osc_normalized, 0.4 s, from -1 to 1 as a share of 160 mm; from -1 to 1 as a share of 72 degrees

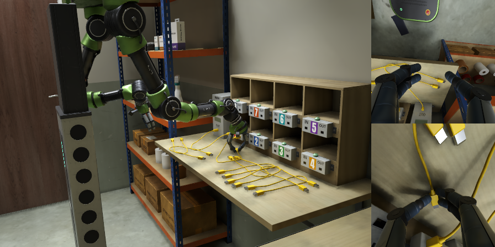R 634 -104 879, 5 18 -98, -86 50 5, 9, tips 0 -11 143, 12 13 147, -12 16 146. L 284 218 977, 27 0 -96, 0 100 0, 46, tips 0 32 145, 12 -32 146, -12 -31 146. Base. Camera -248 -1444 1402, 40 89 -23, 91 -42 -5

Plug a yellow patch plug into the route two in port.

[-0.001, 0.001, 0.012, 0.000, 0.000, 0.000, 1.00, 0.000, -0.006, 0.010, 0.000, -0.008, -0.006, 0.000, 0.000, 0.000, 0.003, 0.000, -0.001, 0.000, 0.000, 0.000, 0.26, 0.000, 0.000, 0.000, 0.000, 0.000, 0.000, 0.000, 0.000, 0.000, 0.000, 0.000, 0.000]
